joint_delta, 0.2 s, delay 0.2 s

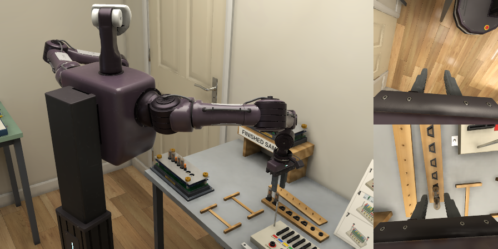R joints 101 62 -125 84 -65 8 38, 483 -427 896, -1 0 -100, -96 27 1, 34. L joints 121 71 -133 105 -74 5 -148, 428 391 963, 0 0 -100, -100 -1 0, 36. Torso joints 779. Base. Camera -716 -944 1741, 70 57 -42, 63 -77 1

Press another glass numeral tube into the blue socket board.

R488502510498502493498500 B500500500
